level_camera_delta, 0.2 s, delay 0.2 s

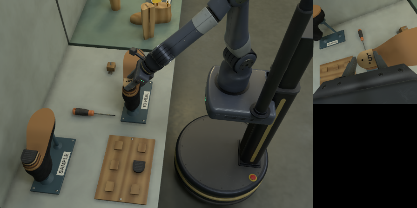R -111 1025 882, -61 79 8, 13 0 99, 51. Base. Camera 2067, 0 80 60, 100 0 0

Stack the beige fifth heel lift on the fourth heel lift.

R500510499500500500487
